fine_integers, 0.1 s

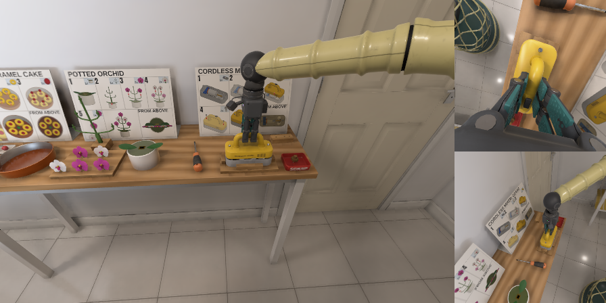R 733 28 131, 0 1 -100, 98 22 0, 19. Camera 136 13 515, 78 12 -61, 16 -99 0
73349,2824,13069,-19590,-24437,-179,1935

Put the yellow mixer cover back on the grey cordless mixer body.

73508,2874,13113,-19592,-24441,-178,0
